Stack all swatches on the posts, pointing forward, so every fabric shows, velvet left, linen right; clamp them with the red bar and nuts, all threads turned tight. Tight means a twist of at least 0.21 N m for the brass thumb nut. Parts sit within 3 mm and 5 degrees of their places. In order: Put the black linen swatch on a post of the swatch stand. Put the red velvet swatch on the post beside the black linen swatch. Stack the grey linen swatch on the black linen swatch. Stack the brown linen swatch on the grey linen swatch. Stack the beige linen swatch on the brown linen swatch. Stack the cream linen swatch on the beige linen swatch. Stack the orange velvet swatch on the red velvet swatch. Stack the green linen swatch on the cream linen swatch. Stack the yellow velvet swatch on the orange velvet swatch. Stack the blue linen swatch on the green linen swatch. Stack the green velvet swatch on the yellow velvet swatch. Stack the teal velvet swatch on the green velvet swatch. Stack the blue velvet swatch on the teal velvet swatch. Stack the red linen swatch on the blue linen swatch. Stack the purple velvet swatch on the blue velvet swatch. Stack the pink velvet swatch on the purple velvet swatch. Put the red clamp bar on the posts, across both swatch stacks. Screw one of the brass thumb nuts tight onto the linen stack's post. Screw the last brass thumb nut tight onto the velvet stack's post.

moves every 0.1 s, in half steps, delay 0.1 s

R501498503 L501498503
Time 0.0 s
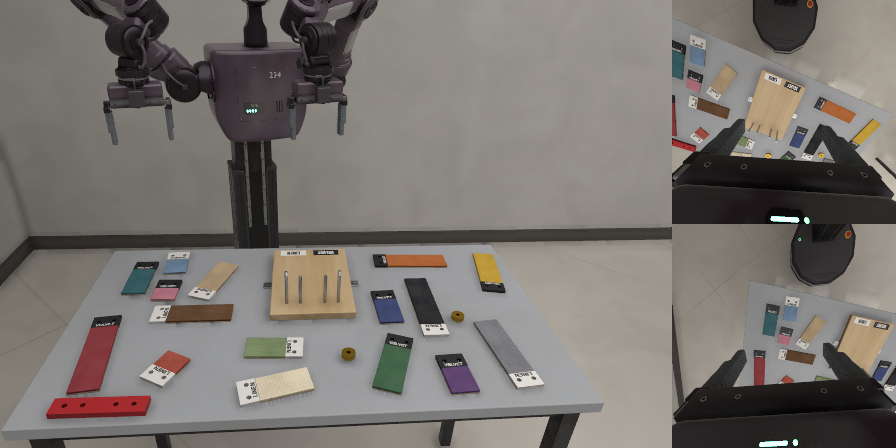C528 R389592516500600500593500537110e347518579 L489589527500600500593500537110e513517601

R501494503 L500494504
R501480503e504482495 L500482504e498484495
R500464504e502464494 L502466505e500468496
R502452505e505454498 L502452505e495458496
R502448505e507454498 L502450505e491458496
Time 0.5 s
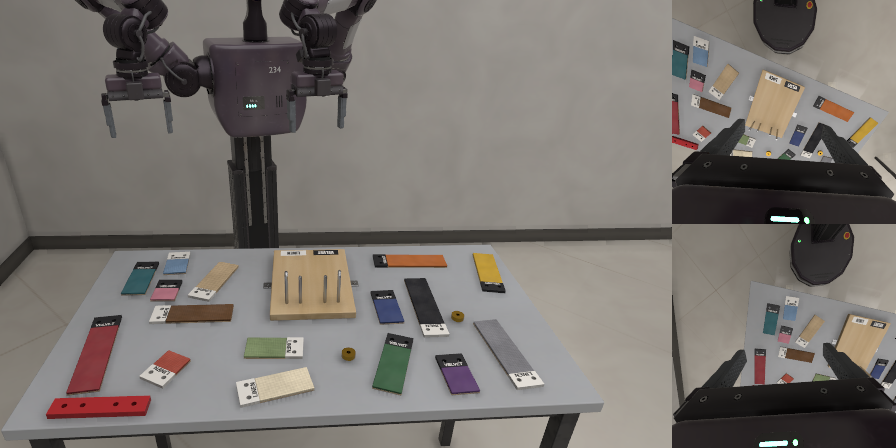C528 R389585516500600501593500537110e347511580 L489582527500600500593500537110e513510602

R501448503e508456497 L501450503e491460496
R501456503e504458495 L501458503e496462494
R501460503e502458494 L501460503e498462495
R500466504e501462492 L501466503e500462494
R500478504e499472491 L500478504e503474493
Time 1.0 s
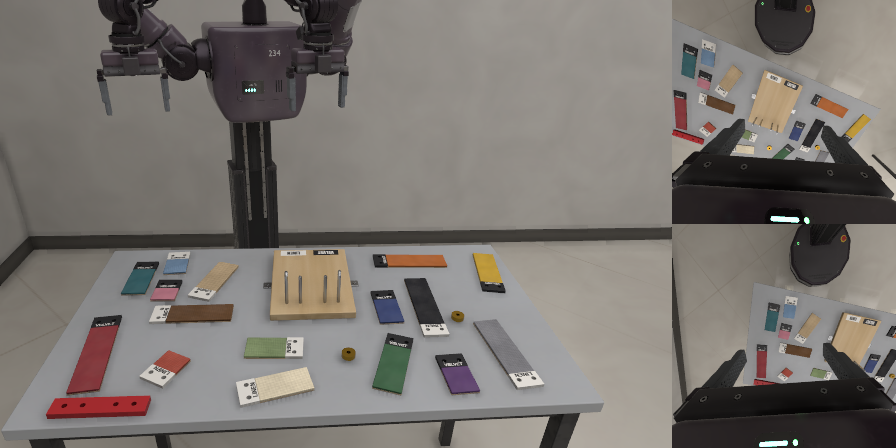C528 R389573516500600501593500537110e347500580 L489571527500600500593500537110e512499602

Le502492494
hold
hold
hold
hold
B501500499
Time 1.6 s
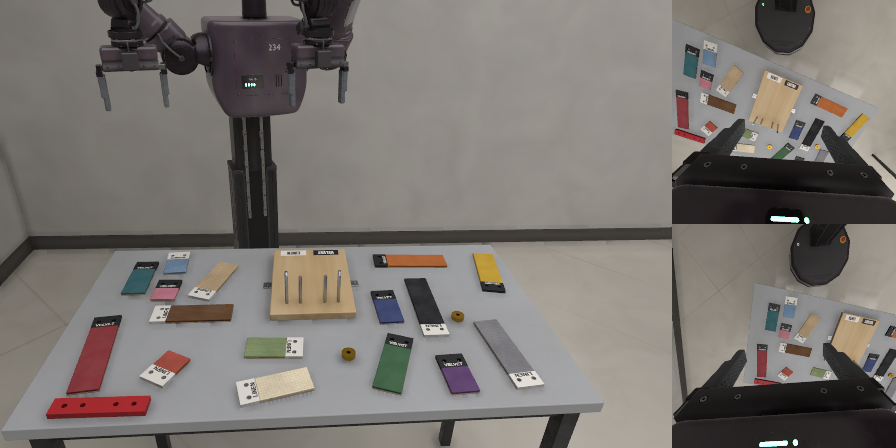C528 R389572516500600501593500537110e347498579 L489570527500600500593500537110e513498601

B505502498
B512504495
B518505492
B524507490
B529509488
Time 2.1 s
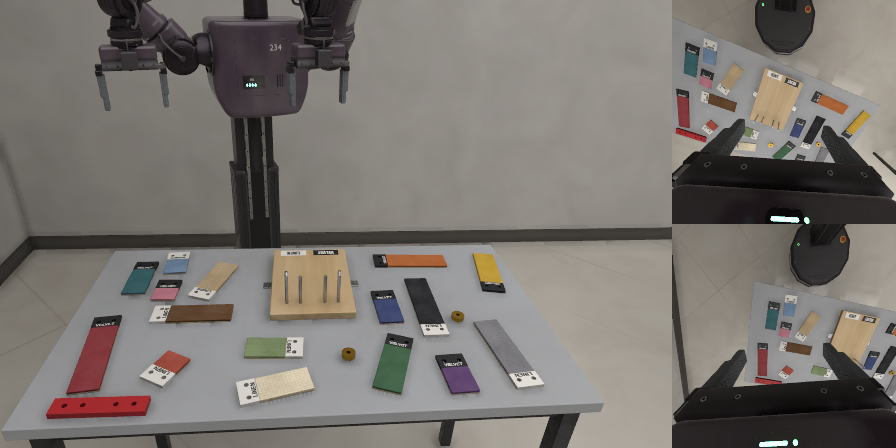C528 R390572512500600500594500535110e351498575 L490570522500600500594500535110e517498593

L502500501 B534510485
R502498505 B538511483
B541512481
B544513480
B547513479
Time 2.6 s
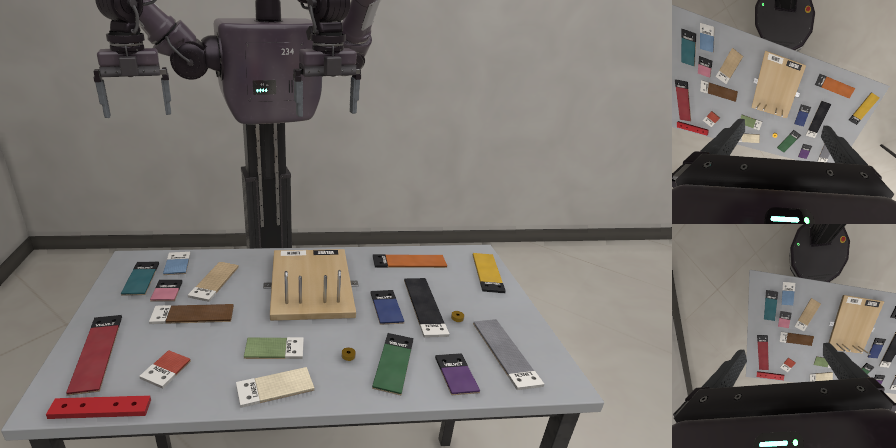C528 R395572498500600500596500529110e359498563 L496570501500600500596500529110e527498570

B549514478
B550514478
B551515478
B551514478
B549514478
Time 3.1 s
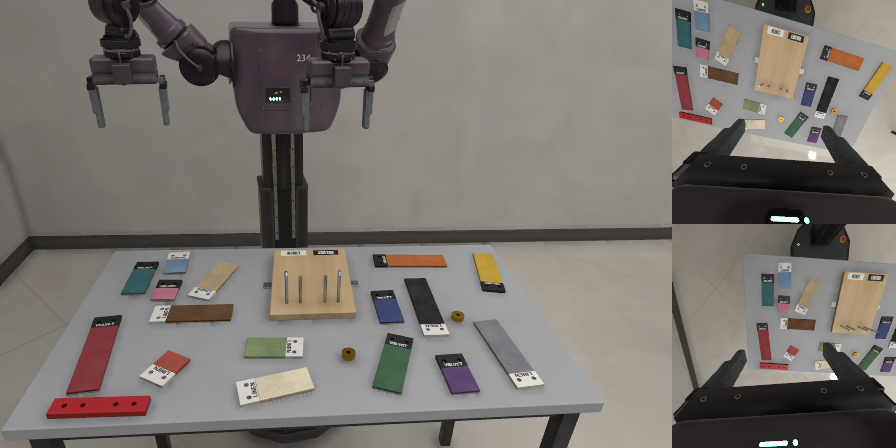C528 R400572479500600501598500521110e370498547 L501570473500600500598500521110e537498540

B547513479
B544513480
B541512482
B537511484
B533510486
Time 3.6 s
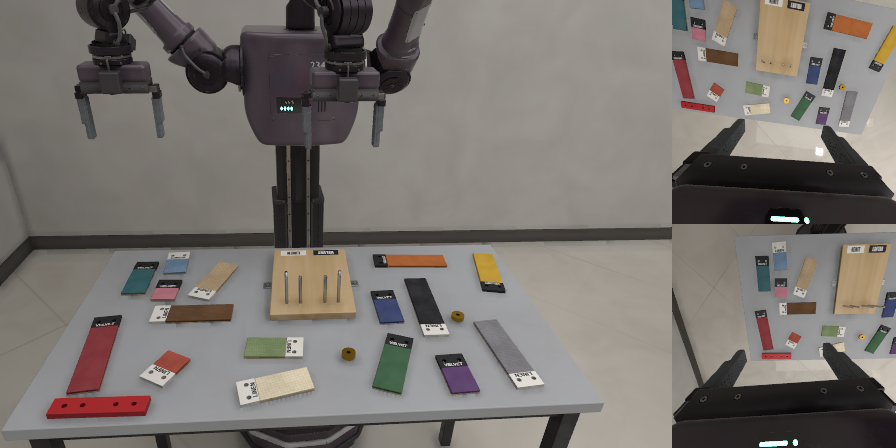C528 R403572460500600501599500513110e378498532 L503570446500600500599500513110e544497513

L502498505 B528509487
B522507490
B516505492
B511503495
hold
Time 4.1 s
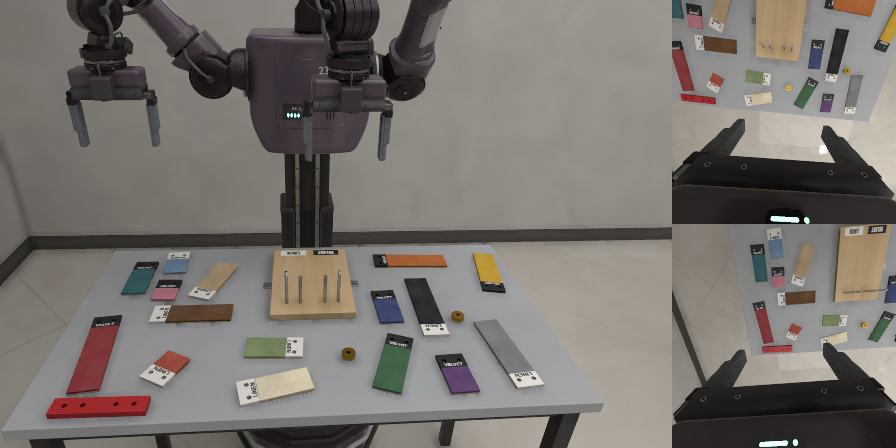C528 R404572452500600501600500509110e381498525 L503570435500600500600500509110e547497500

hold
hold
hold
hold
hold
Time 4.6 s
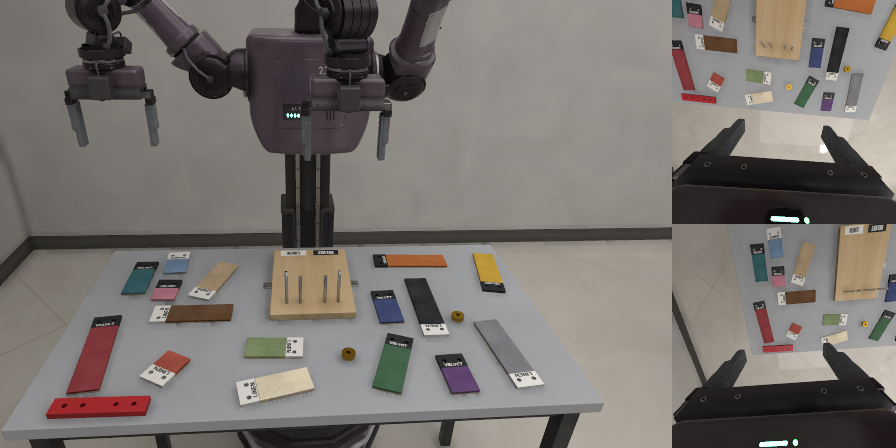C528 R404572453500600500600500509110e381498525 L503570435500600500600500509110e547498500

hold
hold
hold
hold
hold
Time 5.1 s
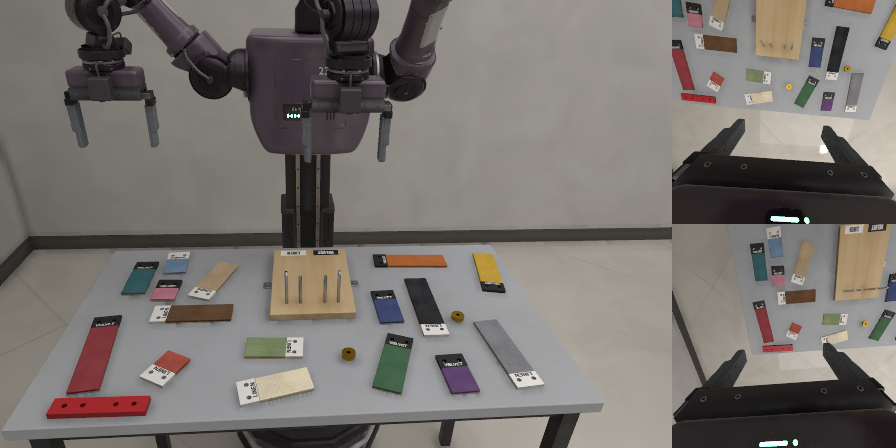C528 R404572452500600500600500509110e381498525 L503570435500600500600500509110e547498499

R501498503
R495498502498502499500
R484498503498504499500
R473496505496506499500
R464496506494510500500
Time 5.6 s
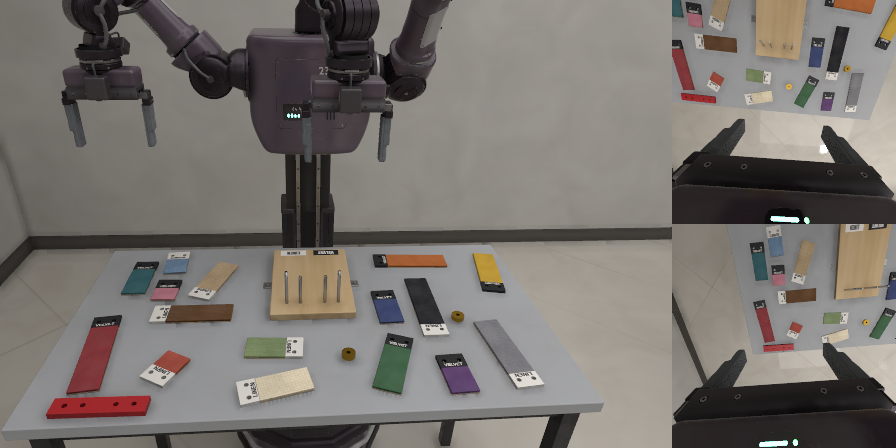C528 R402572452501600499600499507110e379499527 L503570435500600500600500509110e547498499

R457498507492512499500e487508523
R449500511493512497500e486510527
R442502512493514497500e480518529
R437506515491516496500e475524531
R433514518491516496500
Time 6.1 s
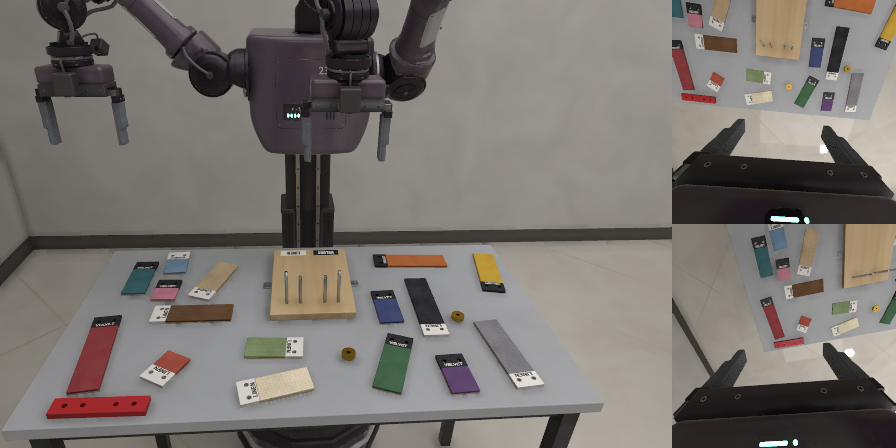C528 R387573453503600492600496495110e374504536 L503570435500600500600500509110e547498500

R432522521491516495500
R435530525494516493500
R439538526494516493500
R445548526495514492500e469552527
R454556525497510492500e469558520
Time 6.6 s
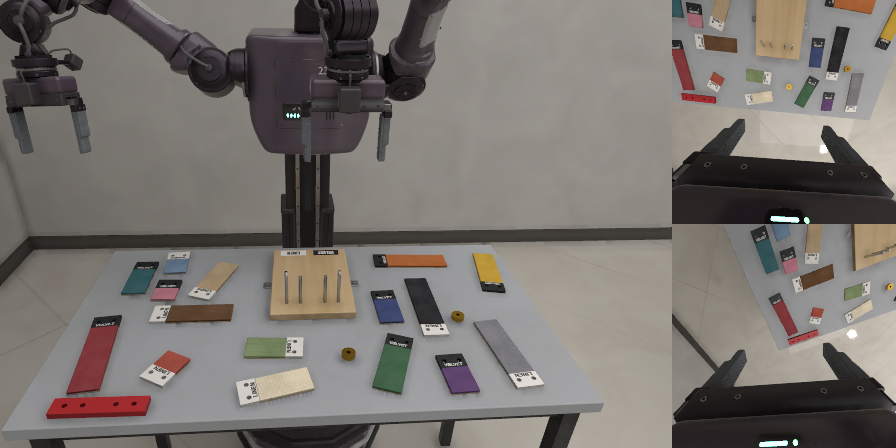C528 R369581459508598484598489481110e365517546 L503570435500600500600500509110e547498499

R466566523499508491500e470562512
R476572519501506492500e472564506
R488576515501504492500e473568498
R498578510501500492500e476568491
R509578504503494493500e478566485
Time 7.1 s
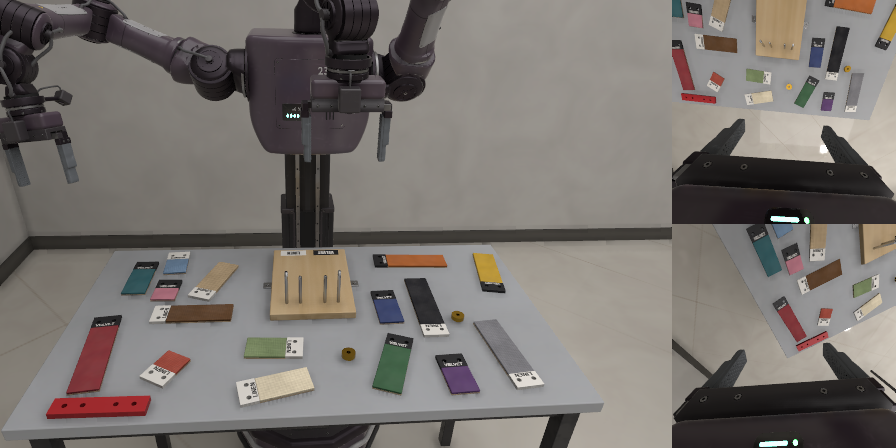C528 R361601463516597483595480475110e357535549 L503570435500600500600500509110e547498499

R520578499504492495500e481564476
R527574495505490498500e485558473
R531568492504486500500e487556465
R531560490504484501500e491548460
R533554487503484503500e495536457
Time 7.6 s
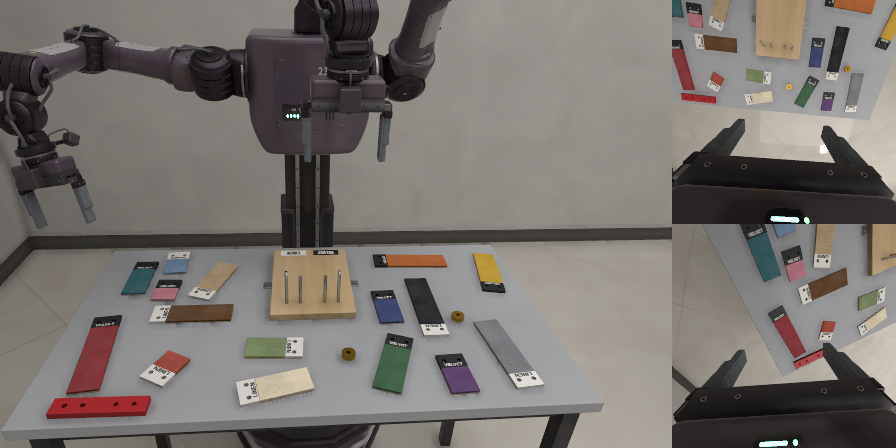C528 R367622461521597489596477485110e354550542 L503570435500600500600500509110e547498499

R533548487504482506500e494532453
R529538485503480508500e497526452
R525532486503482510500e501516453
R520528486502482511500e502512454
R516520487502482511500e503508458
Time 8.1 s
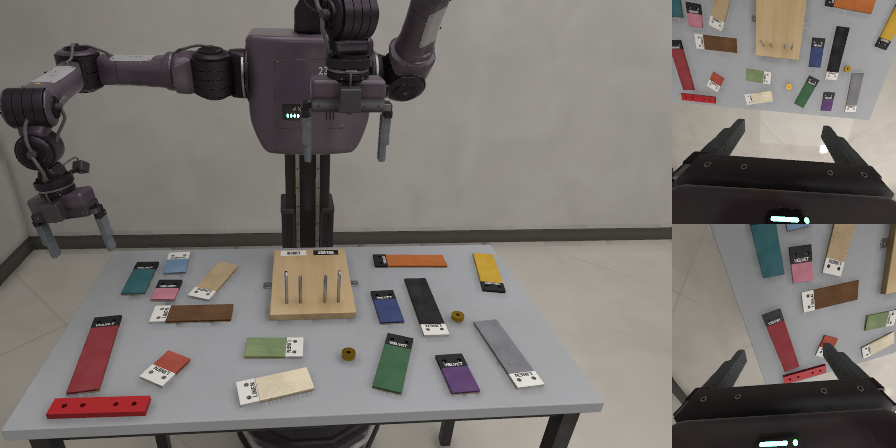C528 R374634457516599496599484501110e354555531 L503570435500600500600500509110e547498500

R511514489502484511500
R506510489502486511500
R504506491502488511500
R501504492500488511500e504496474
R500502494500490511500e502496477
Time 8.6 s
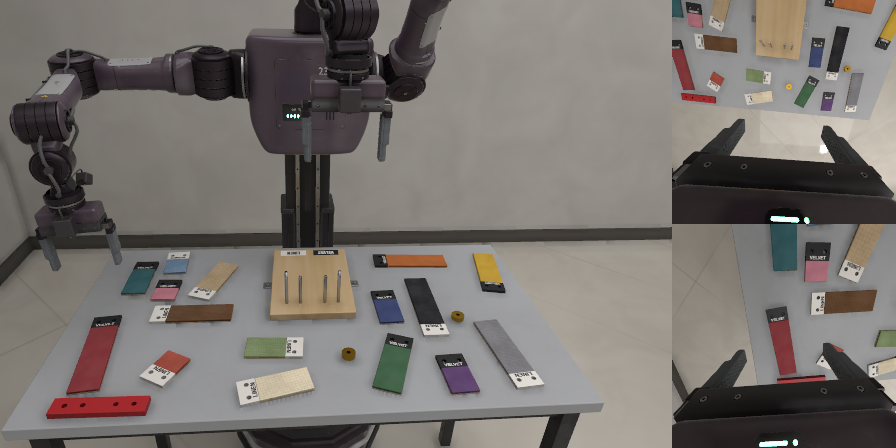C528 R376638453506600500599495515110e355556523 L503570435500600500600500509110e547497499

R500500496499494508500
R499500497500496504500e501502485
R498498499501496503500e502500490
R499498502499498502500e502492490 Le493504495
hold
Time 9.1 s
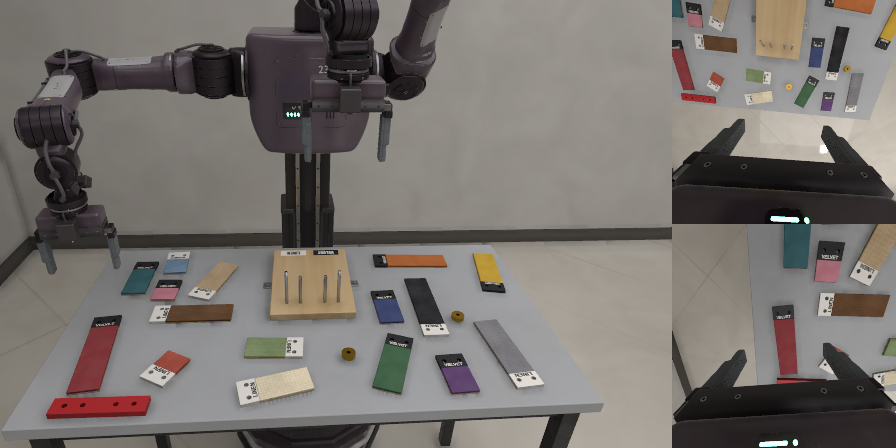C528 R375638452500600500598500520110e355555521 L503570435500600500600500509110e547497499

hold
R503498503
L503500503500500500460
L503500503500502500500
L506502507500506500500
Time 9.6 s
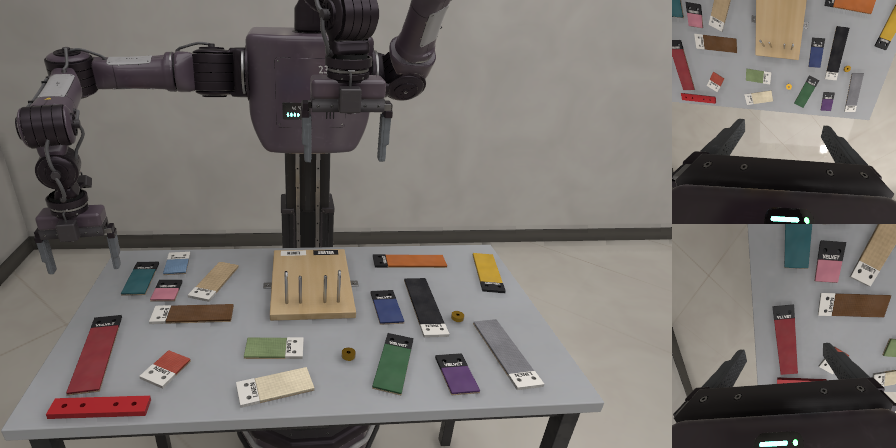C528 R375638452500600500598500520110e355555521 L503570435500600500600500509110e547497499

L515512512500520500500
L526522516500536500500
L540538524500558500500e538502512
L552556532499580502500e551502519
L561574538499594502500e565514510
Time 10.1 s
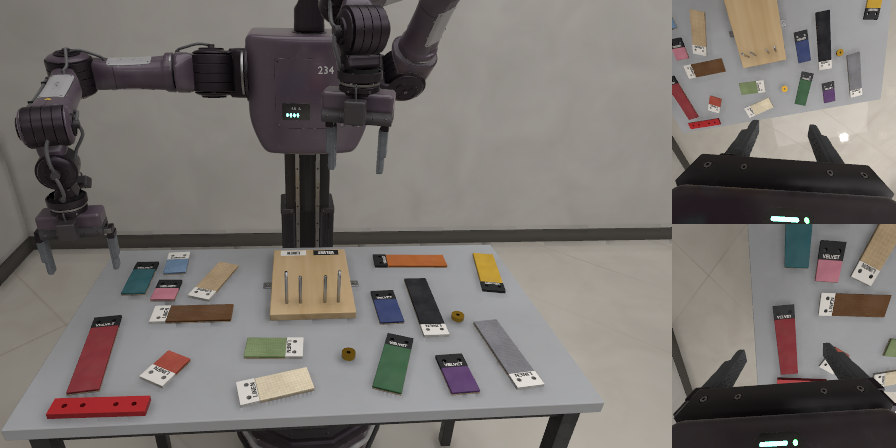C528 R375638452500600500598500520110e355555521 L511579440500600500594500465070e557497502

L564588541500602500500e572528497
L565604542500606500500e573544487
L565610542500606500500e580564481
L566610540500606500500e581576479
L566612540500606500500e578586485
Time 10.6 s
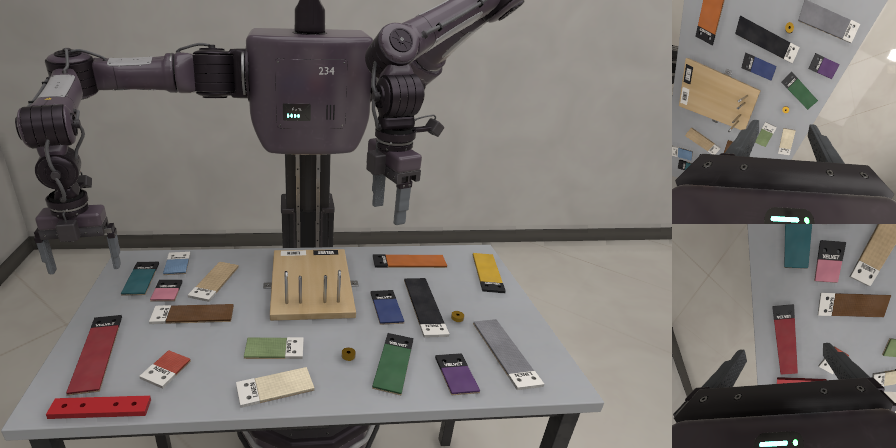C528 R375638452500600500598500520110e355555521 L529607450500600500522500402070e580511500

L565614542498606499500e571588493
L565614544498608499500e566590501
L567612543500608500500e560590510
L567612543500608500500e547574516
L562608539498602499500e545572523
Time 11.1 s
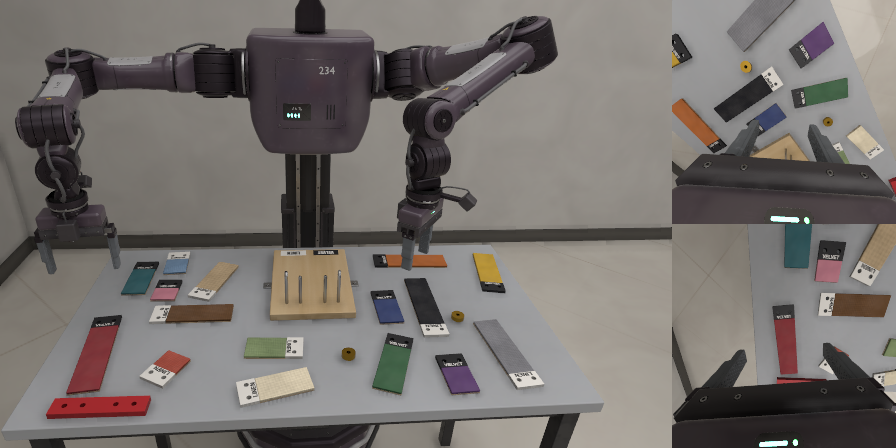C528 R375638452500600500598500520110e355555521 L546639461500600501429500430070e597534502

L557602536498596499500e546588530
L550588532500580500500e537582531
L539574526500560500500e524566526
L524556516498538499500e513548516
L512538509498520499500e505530504
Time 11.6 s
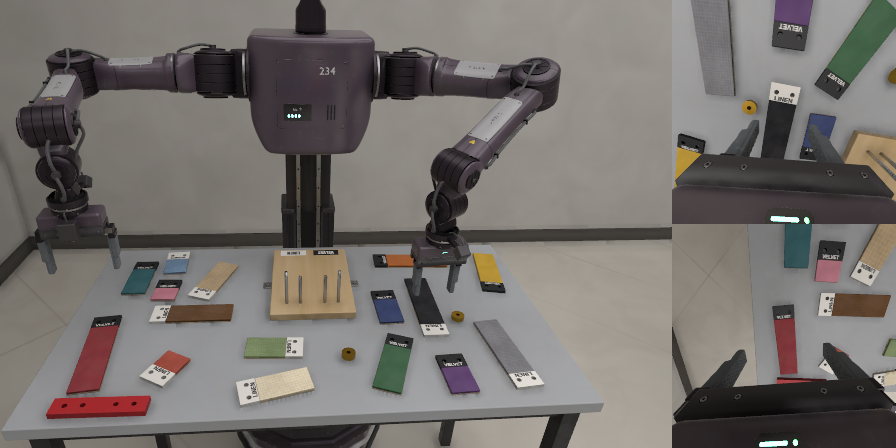C528 R375638452500600500598500520110e355556521 L558662469500600500401500488070e606554510

L504520501
L500510500500502500500
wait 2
L501498503
hold
L503498503
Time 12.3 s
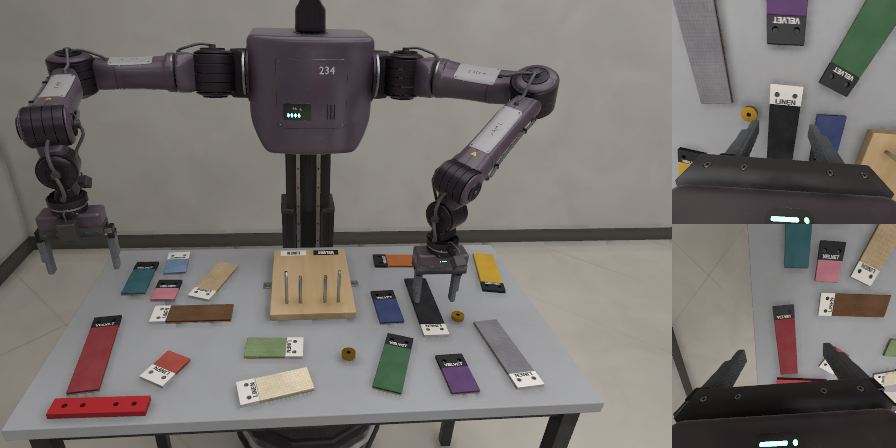C528 R375638452500600500598500520110e355555521 L558665469500600500400500492070e606556509

L502498505
hold
hold
L502506501499500502497
L501514498
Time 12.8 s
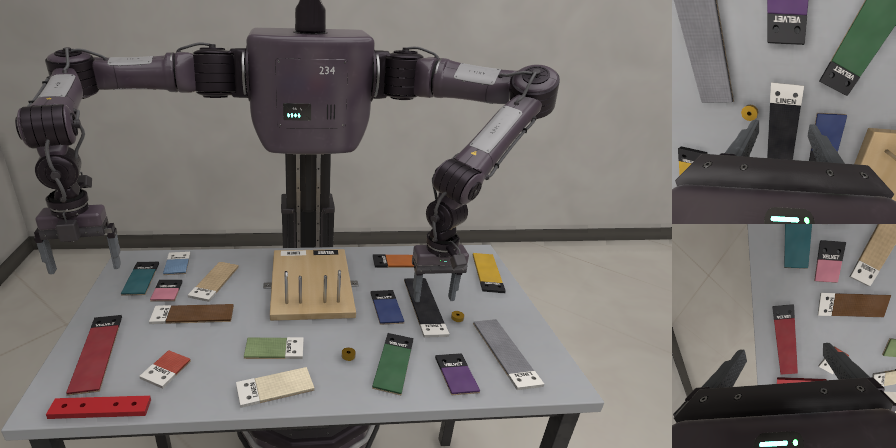C528 R375638452500600500598500520110e355555521 L558665469500600500400500492070e606556510

L502530501
L500546500500502500500
L500552500
L500548500
L501536503
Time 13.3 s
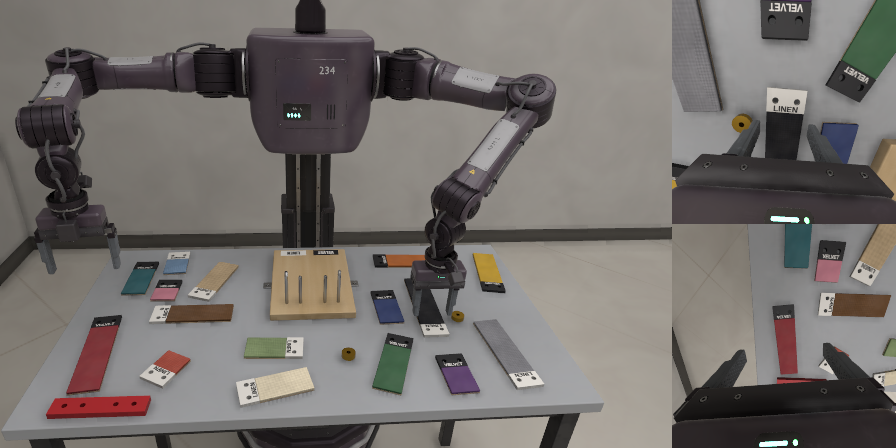C528 R375638452500600500598500520110e355555521 L558677468500600500400500493067e603561506

L501520503
L501508503
hold
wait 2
L502498501500500500460
L502498501500500500460
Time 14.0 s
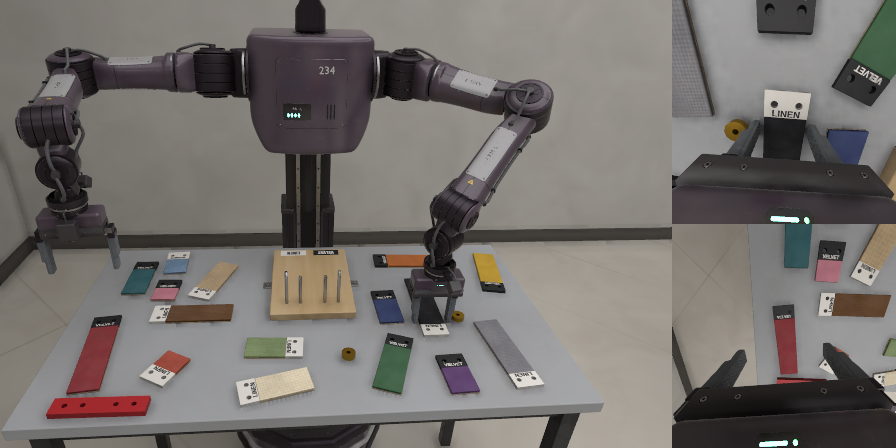C528 R375638452500600500598500520110e355555521 L558680468500600500400500493067e603562505

L499498502498500499460
hold
L501500503
L501500503502500501460
L501500503500500500490
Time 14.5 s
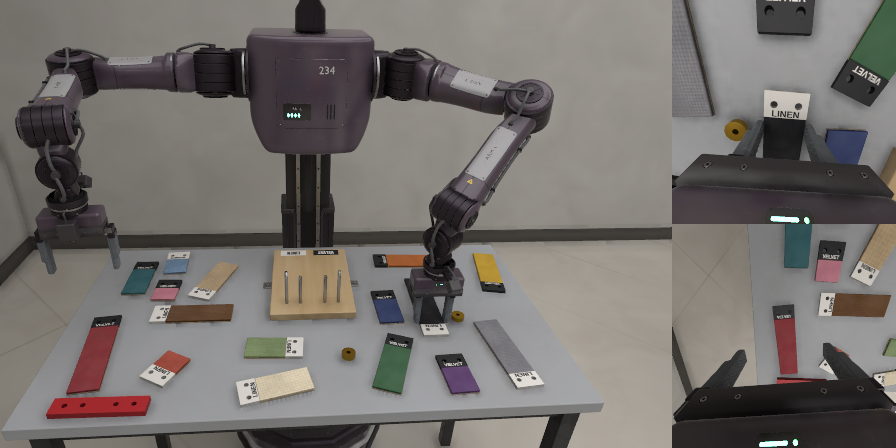C528 R375638452500600500598500520110e355555521 L558680468500600500400500493058e603562505

L501500503499500502490
L503496503499500502490
L503486503
L499462502
L495428502
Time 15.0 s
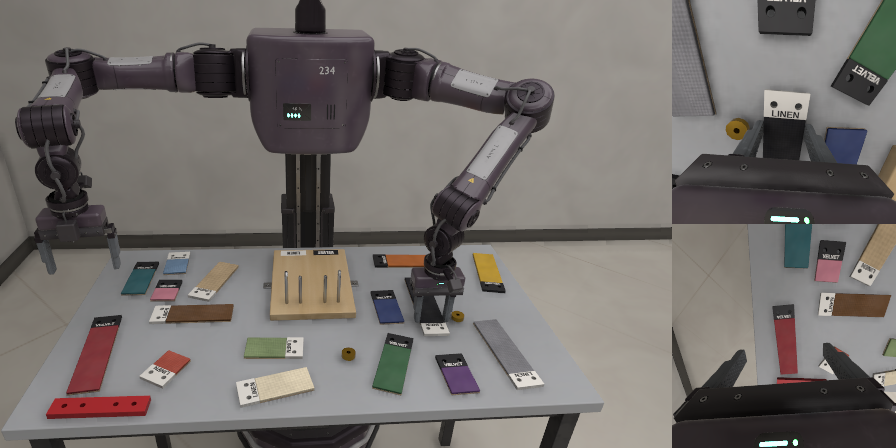C528 R375638452500600500598500520110e355555521 L558677469499600499400499493057e604561507

L481402506
L462390511
L436398516
L411418522503498499500
L388446524
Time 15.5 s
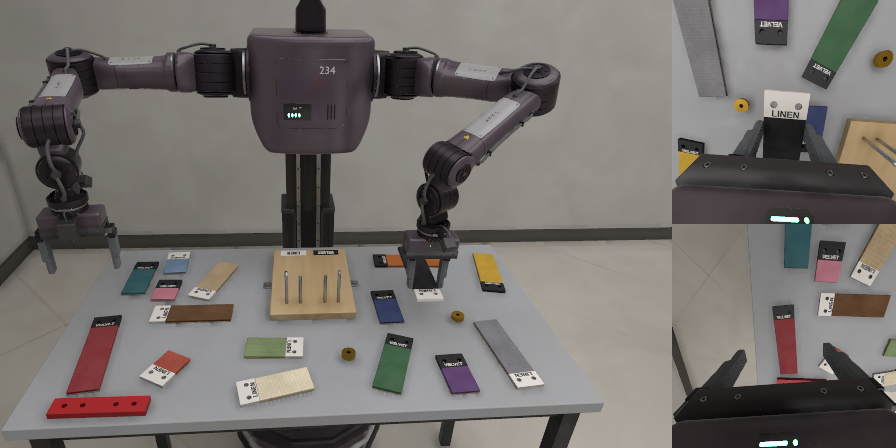C528 R375638452500600500598500520110e355555521 L547652471499600499400499493057e603552506

L377474526e425488410
L372492528e408494405
L372498528e393486410
L374500529e382488421
L375500532e379500435
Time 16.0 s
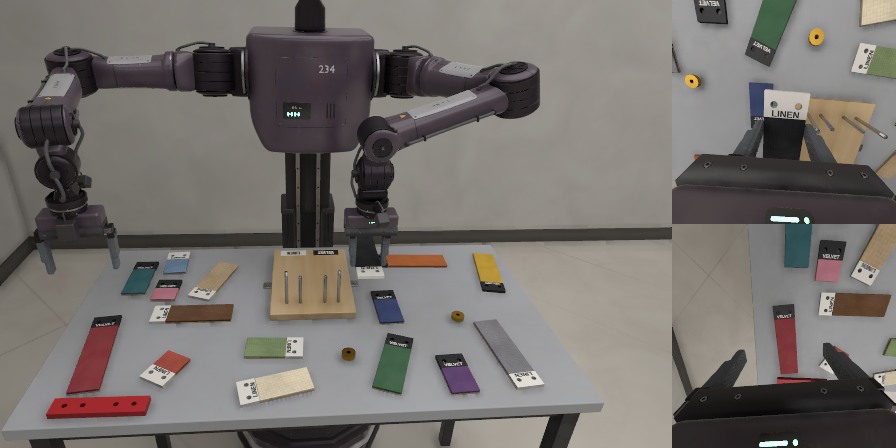C528 R375638452500600500598500520110e355555521 L513647477500600500400500492057e577549481

L377496531e372496449
L385498527e372488465
L404500522e394496479
L427500517499498502500
L454504515
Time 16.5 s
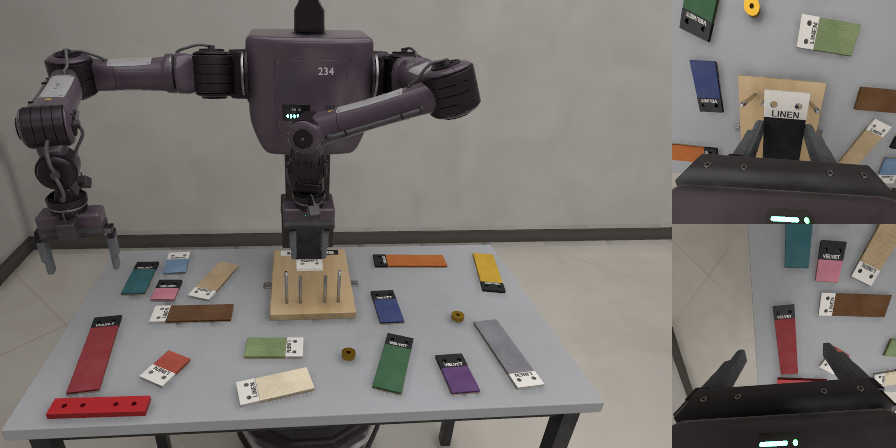C528 R375638452500600500598500520110e355556521 L482647483500600500400500492057e547549472

L478508509
L492512503
L499514502
L501512503
hold
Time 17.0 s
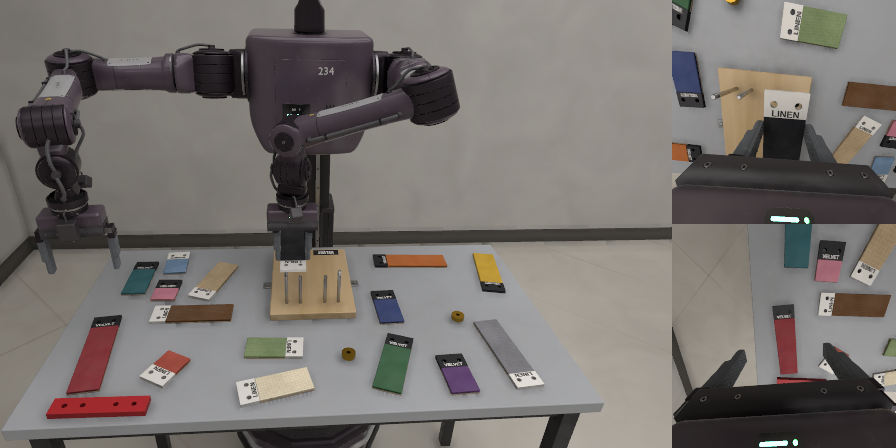C528 R375638452500600500598500520110e355555521 L477650485500600500400500491057e543551472

hold
L503500503
hold
hold
hold
hold
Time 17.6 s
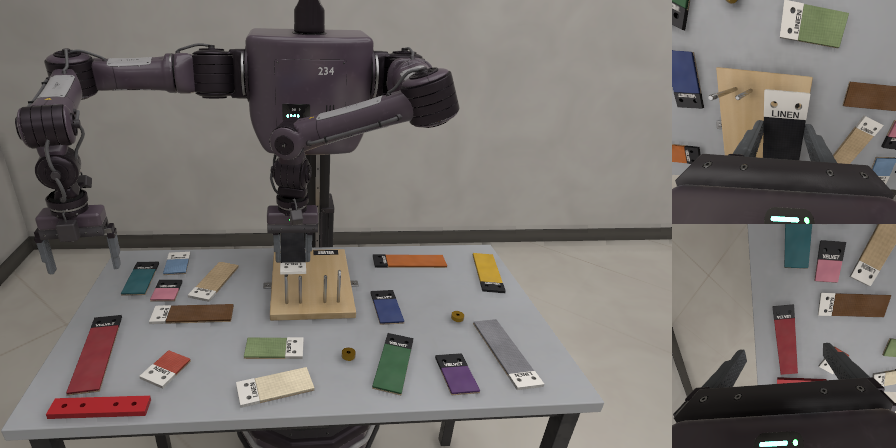C528 R375638452500600500598500520110e355556521 L477651485500600500400500491057e543551472

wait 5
L500500504500502500500
L500500506
L502502507
L502504505
L503506503
L502508501
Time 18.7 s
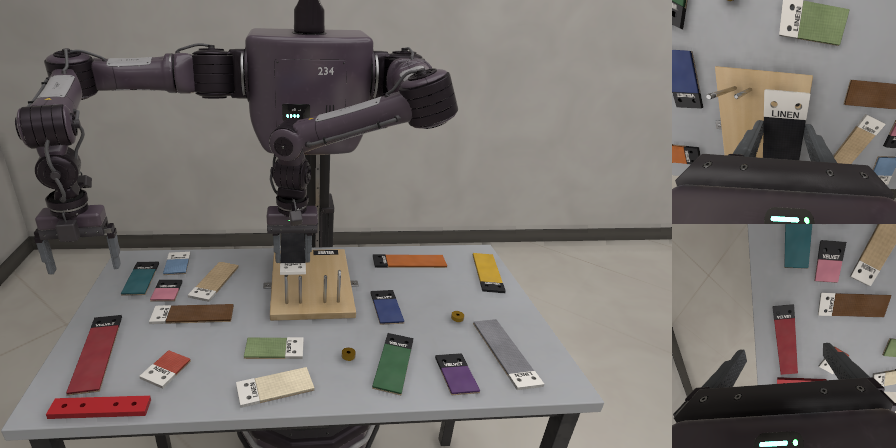C528 R375638452500600500598500520110e355556521 L477652485500600500400500492057e543552472

L501508503
L501508503
L501506503
hold
hold
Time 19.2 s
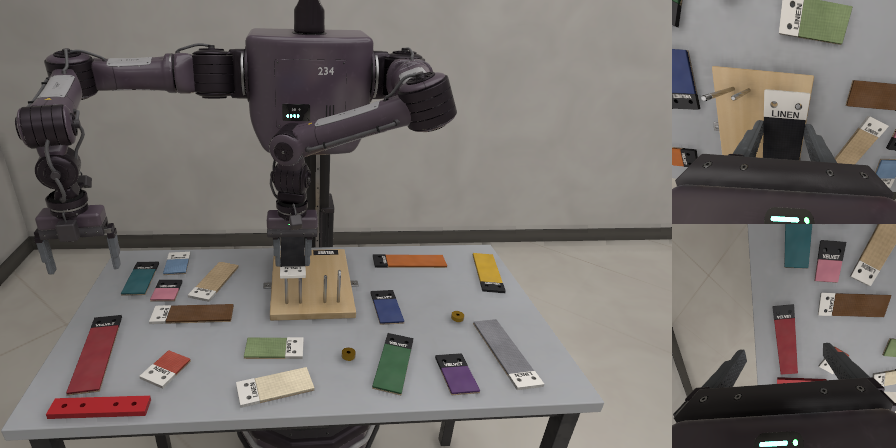C528 R375638452500600500598500520110e355556521 L477654485500600500400500492057e542553472

hold
R503506503500500500460 L504506501503500499500
R503518503 L504518501
R503538503 L501530503
R503556503 L501540503
R503564503e505500481 L503548503
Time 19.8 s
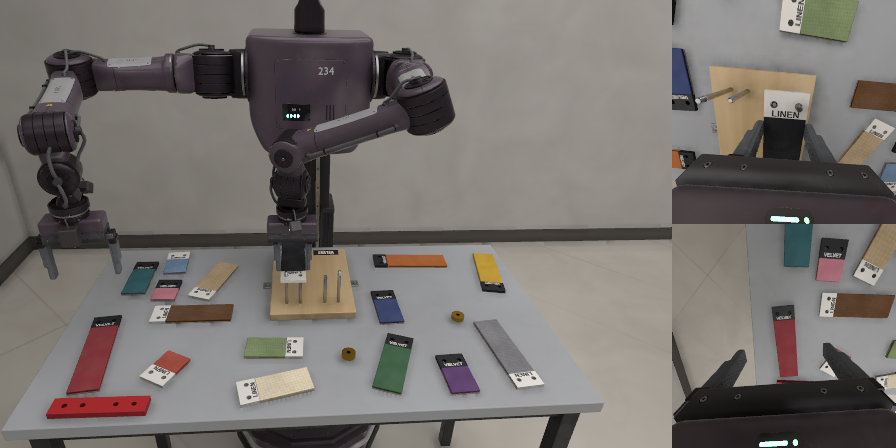C528 R375645452500600500598500520106e355556519 L477659485500600501400500492057e541557472

R503566503e505500474 L501552503
R503566503e506504472 L501550503
R505566504e507508471 L503546503
R504564501e509508469 L503532503
R503564503 L502520501
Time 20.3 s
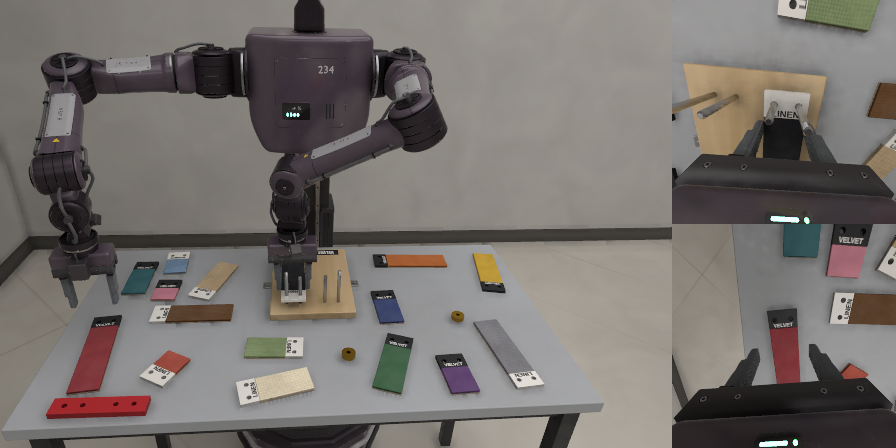C528 R376664452500600500598500520070e357557513 L477673485501600501400501492057e539565472

R503564503 L501510503
R501560503
R501544503
R501524503
R501508503
